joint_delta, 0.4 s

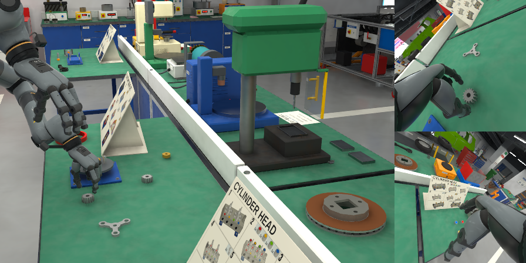R joints 84 104 -58 119 -97 88 -114, 480 -295 1256, 0 0 -100, 87 -50 0, 96, tips 17 -13 122, 29 106 123, 6 107 125, -18 107 121. L joints 6 68 -55 130 10 -45 53, 415 162 872, 0 -1 -100, -90 44 -1, 34, tips 17 -12 123, 27 -81 125, 6 -44 75, -13 -40 66. Torso joints 743. Base. Camera 756 -1211 1559, 2 94 -34, 100 -2 -1

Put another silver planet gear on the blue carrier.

R500499500500500500500500 L499482493477490507496501t500500500i500500500m500500500r500500500 B500500500
